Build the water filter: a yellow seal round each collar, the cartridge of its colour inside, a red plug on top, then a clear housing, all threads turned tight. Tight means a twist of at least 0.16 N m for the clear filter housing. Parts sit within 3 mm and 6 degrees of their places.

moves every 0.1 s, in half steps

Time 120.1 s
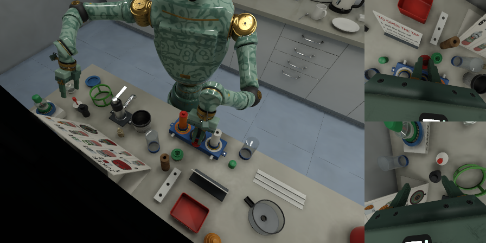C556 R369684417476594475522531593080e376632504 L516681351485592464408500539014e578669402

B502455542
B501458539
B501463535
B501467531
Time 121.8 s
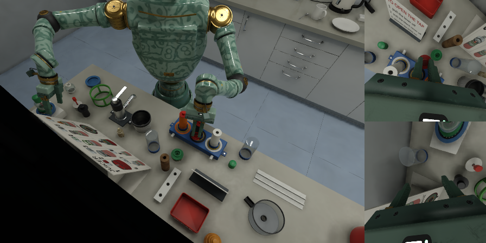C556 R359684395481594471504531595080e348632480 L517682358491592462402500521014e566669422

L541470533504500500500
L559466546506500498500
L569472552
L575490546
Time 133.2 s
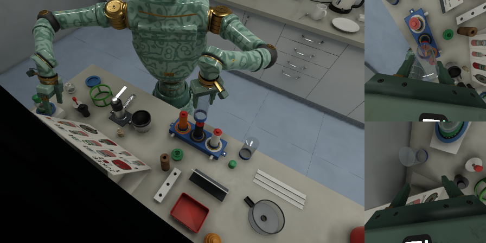C556 R359684395481594471504531595080e348632480 L523658380500600501405500468056e582625416

hold
L506510496
L508522492
L506536494
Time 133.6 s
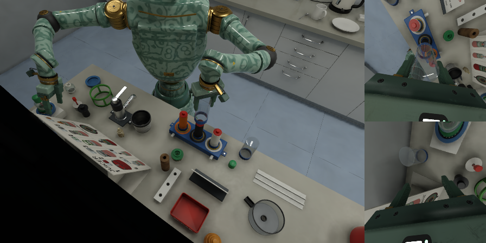C556 R359684395481594471504531595080e348632480 L524661378500600501405500468056e582627416

L502544498
L500556500
L500564500
L500566500
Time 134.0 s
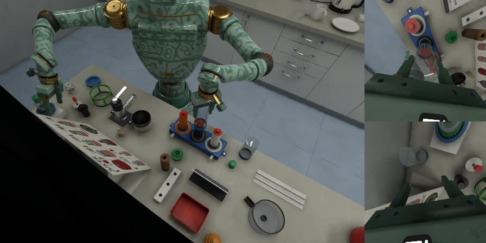C556 R359684395481594471504531595080e348632480 L524674378500600501405501468056e582636417

L502564500498500500500
L500554502
L500544502e498542508
L500532502
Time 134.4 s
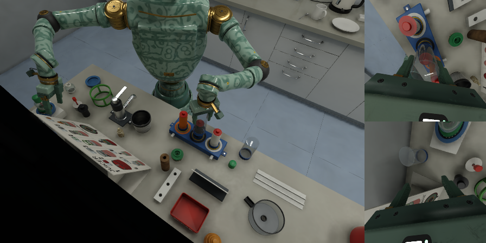C556 R359684396481594471504531595080e348632480 L524686378500600500405500469056e582646418

L500520500
hold
hold
hold
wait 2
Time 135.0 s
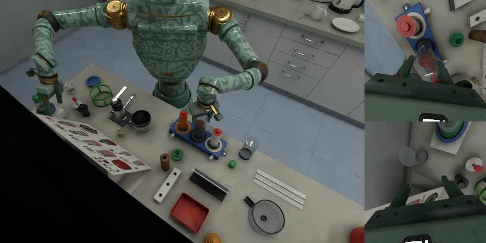C556 R359684395481594471504531595080e348632480 L524687378500600500405500469056e582648419

L500502502
L498504504
L496508506
L498508504
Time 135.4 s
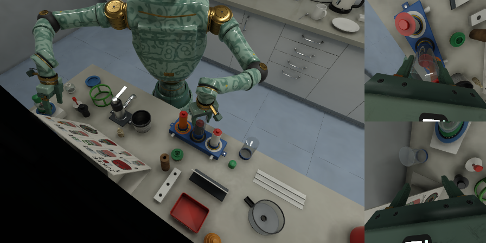C556 R359684395481594471504531595080e348632480 L524689379500600500405500469056e582649419

L500510502
L500510500
L500510500
L500510502
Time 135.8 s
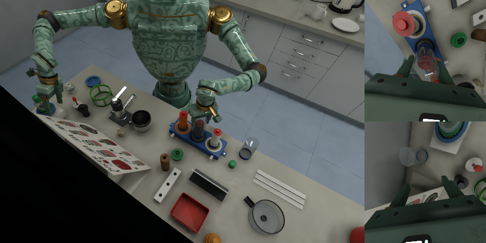C556 R359684395481594471504531595080e348632480 L524691379500600500405500469056e582651419

L500510502
L500510500
L500510500
L500498502
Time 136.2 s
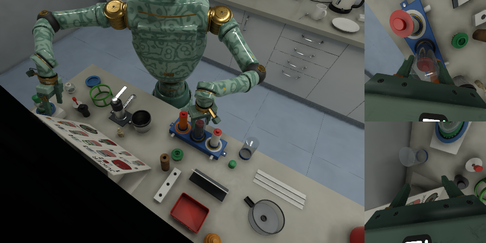C556 R359684395481594471504531595080e348632480 L523693379502600500405502469056e581652420

L500498502500500504490
hold
hold
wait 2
L502498502500506504500
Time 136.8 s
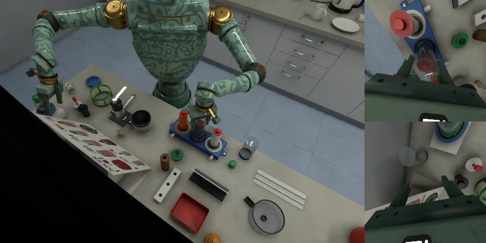C556 R359684395481594471504531595080e348632480 L523693379502600500405502469056e581652419

L502498502498540504500
L502498502498576504500
L504498502498594504500
L504498502498600504500
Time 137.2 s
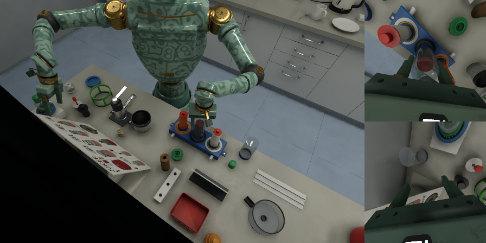C556 R359684395481594471504531595080e348632480 L523693379502600501401502514056e580654420

L504498502498600504500e492534510
L504498502496600504500
L504498502496600506500e498520508
L506498502498600506500e504508506
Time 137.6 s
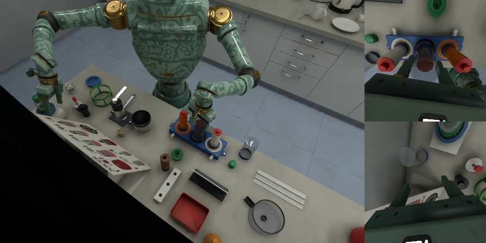C556 R359684395481594471504531595080e348632480 L523693379502600500436501577056e578659421

L506498502498600504500e504508506
L506500502498600504500
L508500502498600504500
L508500500498594504500
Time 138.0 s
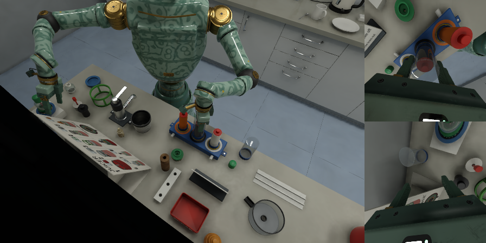C556 R359684395481594471504531595080e348632480 L523693379502600500504500600056e577661421

L508500500498560504500
hold
hold
hold
L506500500
